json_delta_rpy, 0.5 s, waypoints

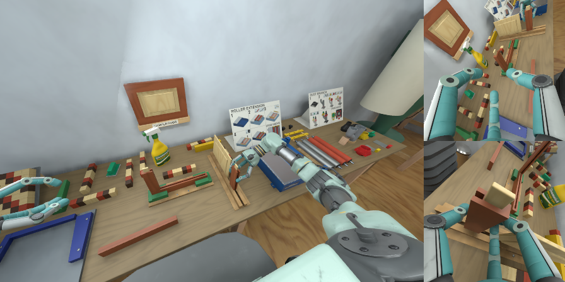R 487 -292 129, -1 82 -57, 100 1 0, 31, tips 0 -55 147, 7 4 148, -7 4 148. L 436 290 351, 51 -72 -47, -82 -57 0, 49, tips 0 33 147, 28 -16 147, -28 -17 147. Base. Head -21 40. Camera 104 -30 710, 71 -27 -64, -36 -93 0

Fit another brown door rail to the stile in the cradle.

{"right": {"position": {"x": 0.1, "y": -0.3, "z": 0.6}, "grip": 0.28, "thumb": {"thumb_x": 0.0, "thumb_y": 33.4, "thumb_z": -7.3}, "index": {"index_x": -33.8, "index_y": -19.4, "index_z": -30.4}, "middle": {"middle_x": 33.7, "middle_y": -19.7, "middle_z": -31.2}}, "left": {"position": {"x": -0.1, "y": -0.3, "z": 0.1}, "thumb": {"thumb_x": 0.0, "thumb_y": 0.6, "thumb_z": -0.2}, "index": {"index_x": -0.4, "index_y": 0.3, "index_z": -0.7}, "middle": {"middle_x": -0.1, "middle_y": 0.0, "middle_z": -0.1}}, "base": {"forward": 0.0, "left": 0.2, "turn_left": 0.0}}
